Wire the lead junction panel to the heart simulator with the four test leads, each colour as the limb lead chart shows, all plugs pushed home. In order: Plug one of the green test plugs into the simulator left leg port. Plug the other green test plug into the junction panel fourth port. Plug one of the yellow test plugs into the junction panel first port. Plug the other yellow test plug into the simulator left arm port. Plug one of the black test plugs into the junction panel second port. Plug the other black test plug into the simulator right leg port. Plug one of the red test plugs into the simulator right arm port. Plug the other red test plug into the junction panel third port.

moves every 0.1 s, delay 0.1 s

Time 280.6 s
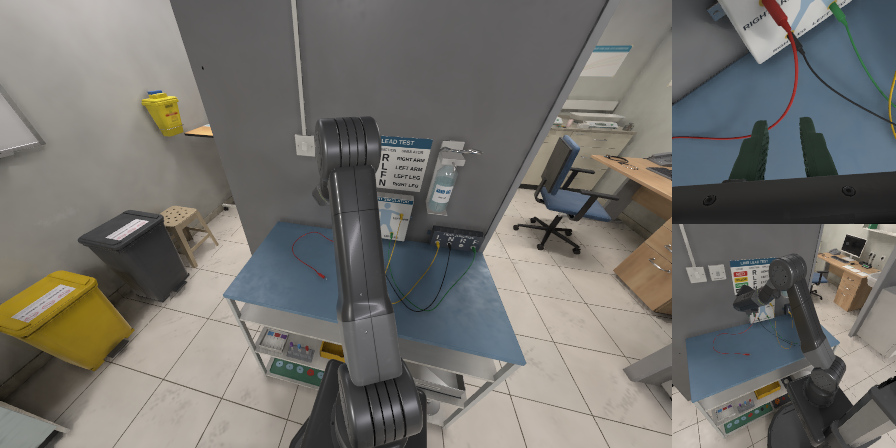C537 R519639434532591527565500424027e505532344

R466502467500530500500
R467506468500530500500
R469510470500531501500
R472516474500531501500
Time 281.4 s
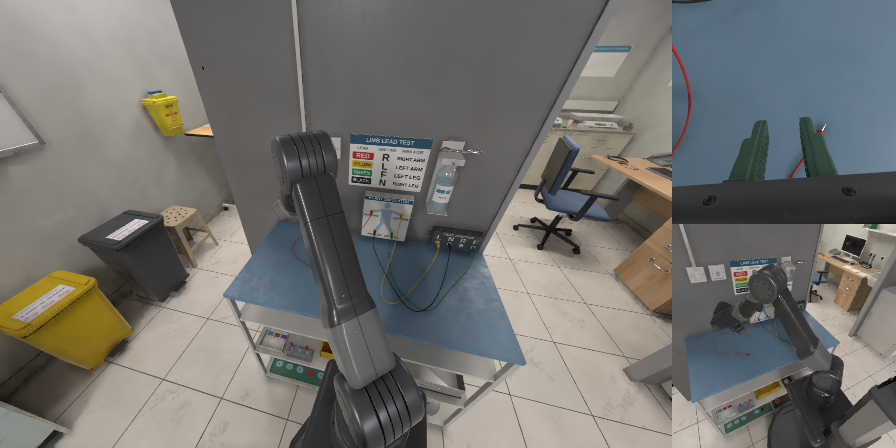C537 R494653411542590491479500402027e487541348

R483537484500529501500
R486535486500526500500
R489530489500521500500
R493521492500514501500
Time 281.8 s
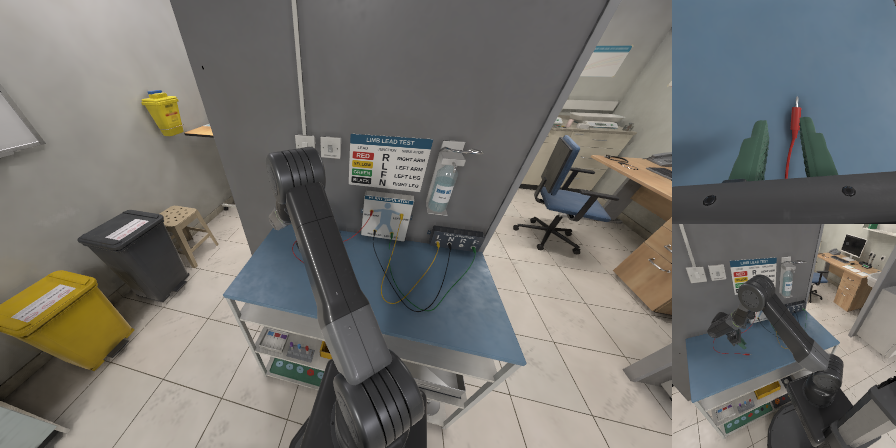C537 R487669405535590476443500418027e482550356

R497512495500509501500
R499505497
hold
hold
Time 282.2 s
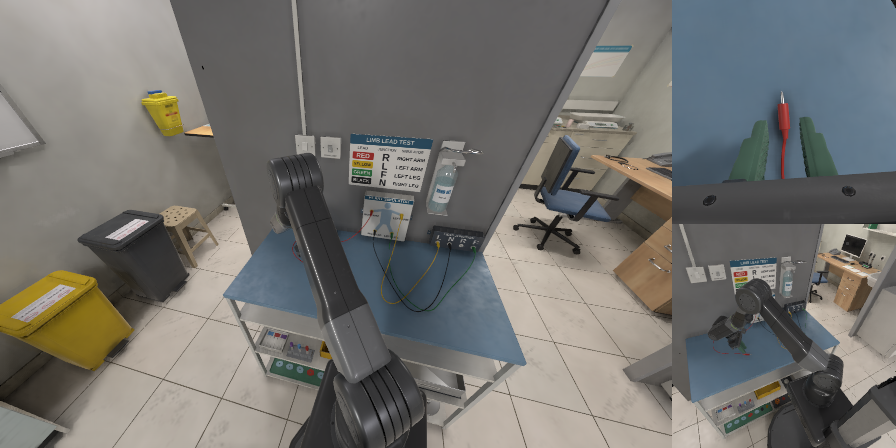C537 R486672404533591473437500422027e482553358

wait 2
R502503498
R504509496
R505517495
R506522495
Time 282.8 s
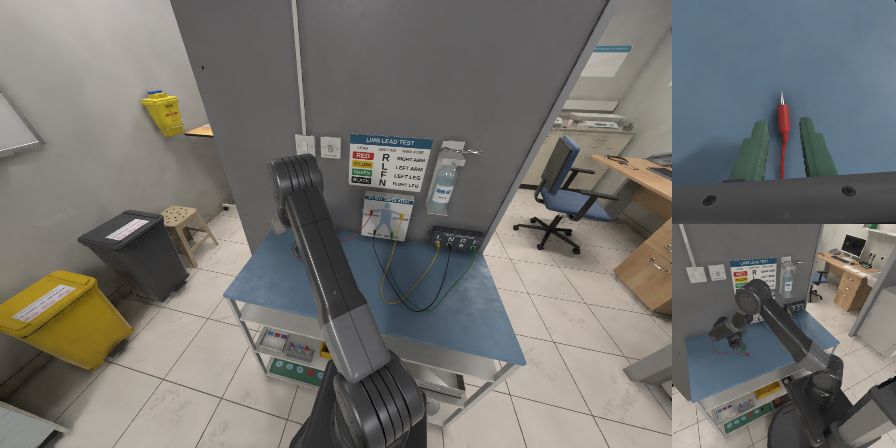C537 R487675404533591473437500422027e481554359

R504519497
R502512498
R500505499
hold
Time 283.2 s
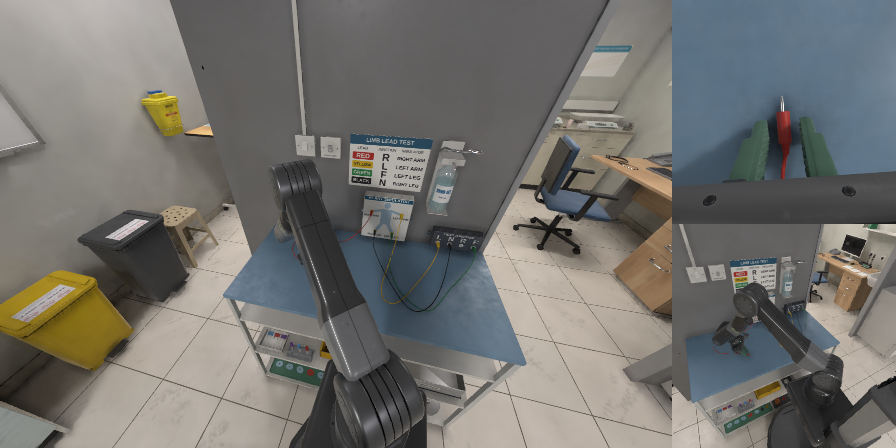C537 R488683403533591473437500422027e480558361

hold
R501499499501500500473
hold
R500499499500500500500
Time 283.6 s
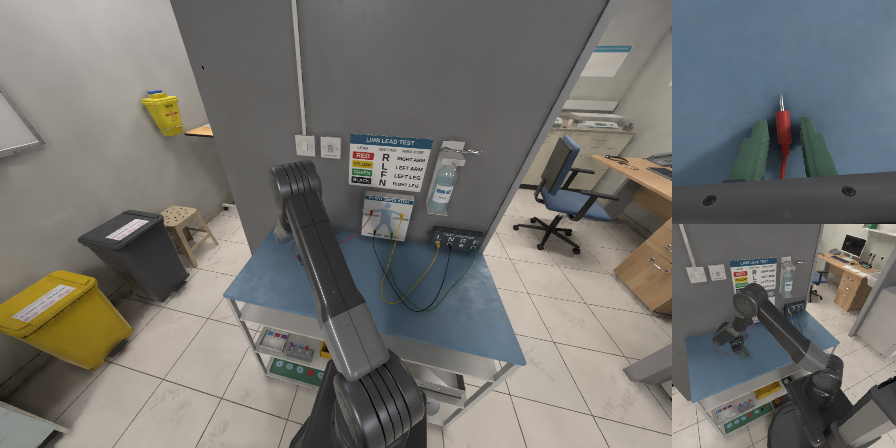C537 R488683403533591474437500422027e480558361

hold
hold
hold
R501498498
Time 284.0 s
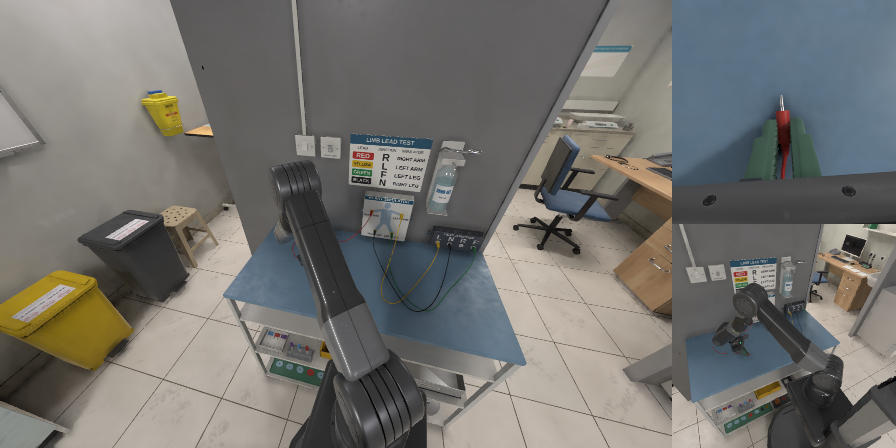C537 R488683403533591473437500422010e480558361

R501494498
R501487499
R505477499501499501500
R511469498501496502500
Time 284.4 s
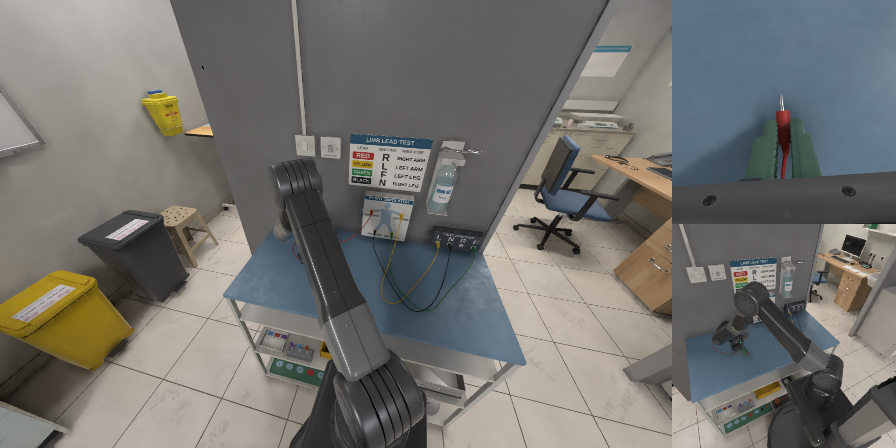C537 R489677403532591474437500422010e482554359

R522468496502492503500
R532472494504489505500
R540477493504486506500
R544480493504484507500
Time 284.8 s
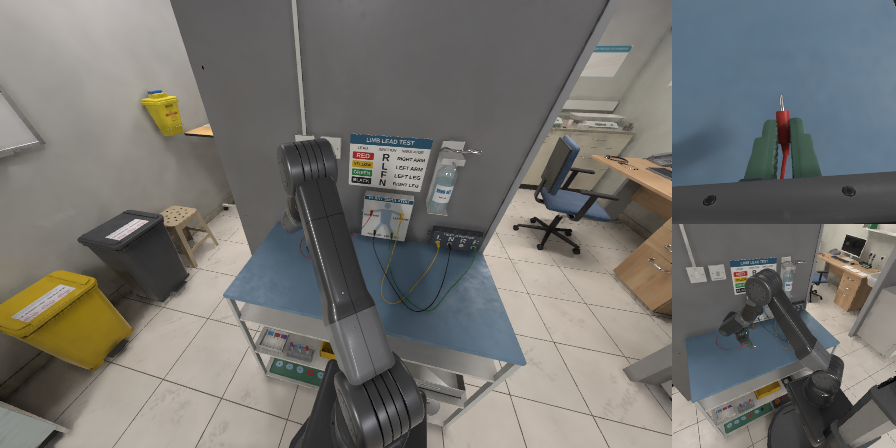C537 R501665401529594483451500413010e492540351

R547484492503483506500
R549487490502482504500
R550490489501482503500
R551492488501482503500
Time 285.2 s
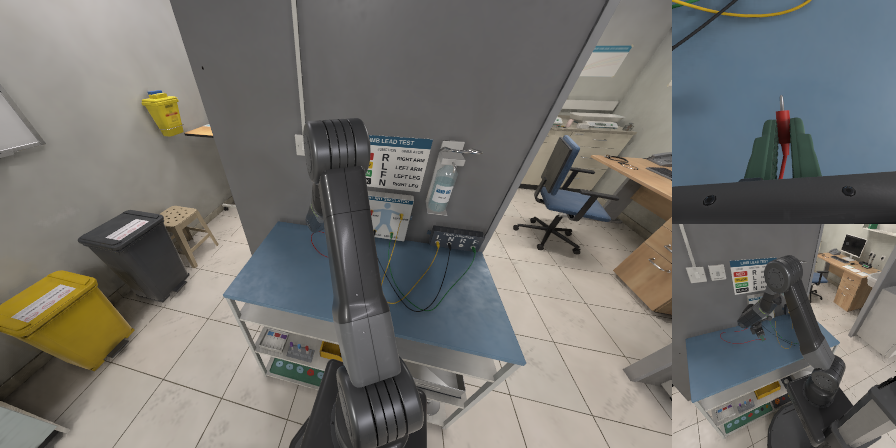C537 R522660397525597494476500403010e506531344

R552494487501482502500
R552495487500482501500
R552497487500482501500
R552498487500482500500
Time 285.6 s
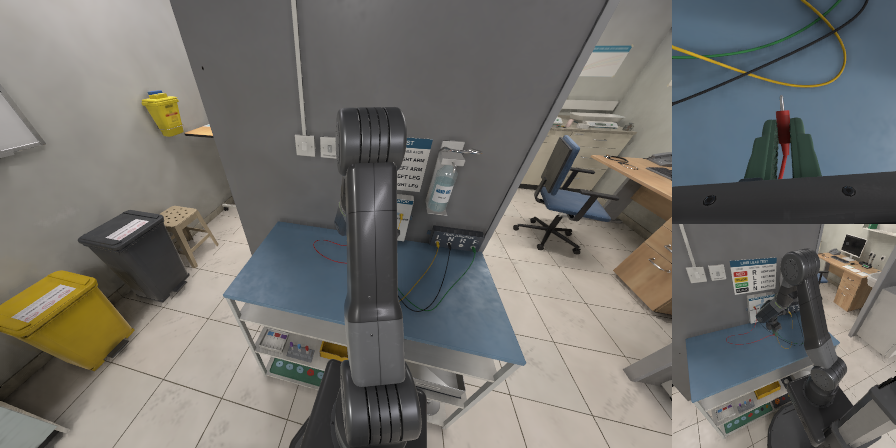C537 R545658392522598501504500400010e519527339

R552498487500482499500
R551499488500482499500
R551499489500482500500
R552500491500482499500
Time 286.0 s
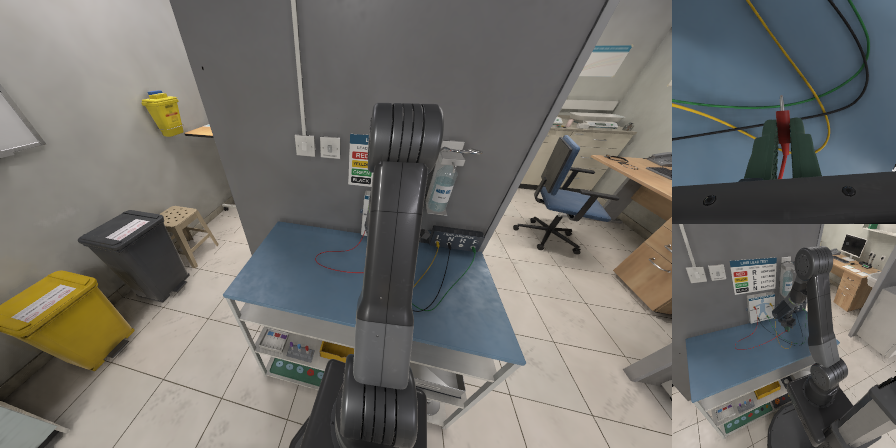C537 R568658388521598507531500405010e531526336

R551500494501482498500
R550501497501482498500
R549501500501482498500
R548502503501482498500
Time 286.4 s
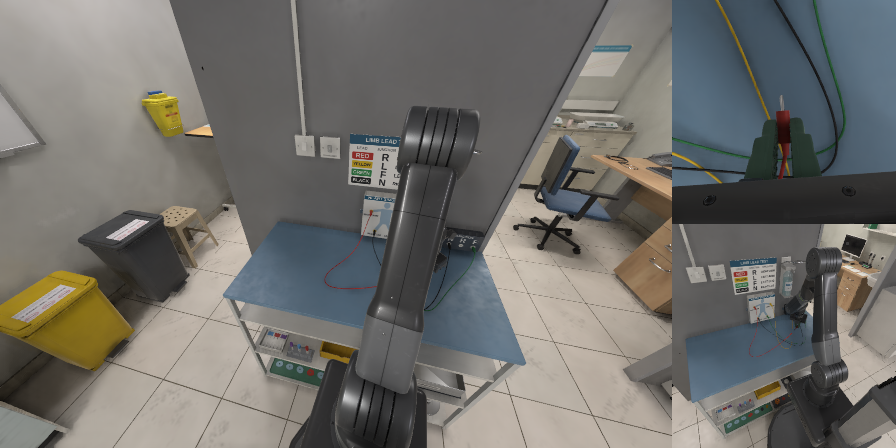C537 R590659386520597514556500417010e543528336

R546503508501482498500
R545503512502481497500
R543504517503481497500
R541504522504482497500
